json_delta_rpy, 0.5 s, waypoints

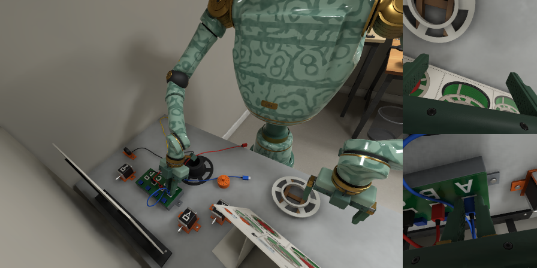R 530 -207 50, 49 -1 -87, 1 100 0, 15. L 351 271 150, 1 0 -100, 0 100 0, 110. Base. Camera 714 188 697, -53 -51 -68, -59 79 -13

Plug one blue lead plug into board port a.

{"right": {"position": {"x": -0.6, "y": -1.0, "z": 1.7}, "rotation": {"roll": 0.0, "pitch": 0.2, "yaw": 0.0}, "grip": 0.27}, "left": {"position": {"x": -0.3, "y": -0.1, "z": 0.3}}, "base": {"forward": 0.1, "left": 0.2, "turn_left": 0.0}}
